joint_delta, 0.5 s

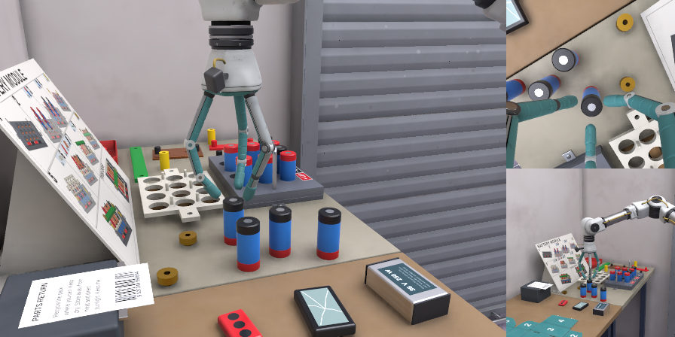R joints 125 19 -122 84 119 -73 103, 688 -88 89, 0 0 -100, 64 -77 0, 40, tips 0 -27 199, 23 13 199, -23 13 199. Torso joints 250. Base. Camera 739 512 320, -13 -94 -31, -99 13 -1

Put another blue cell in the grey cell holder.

R482503494510482520509491t500504500i496498500m504498500
